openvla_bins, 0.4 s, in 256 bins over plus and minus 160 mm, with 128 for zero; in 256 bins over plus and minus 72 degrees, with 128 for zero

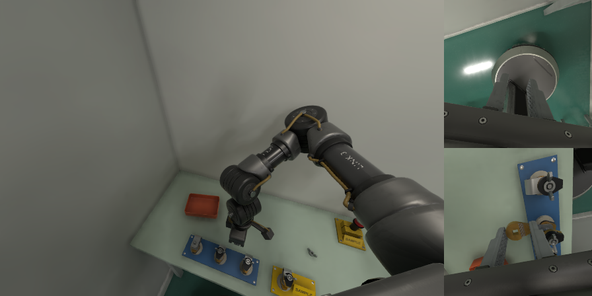R 59 313 594, 0 74 67, -30 64 -70, 35. L -283 542 489, 0 74 67, 74 -45 50, 30. Base. Camera 748, 0 -74 -67

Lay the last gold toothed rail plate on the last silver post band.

42 121 115 128 128 129 0 128 128 128 128 128 128 69 128 128 128
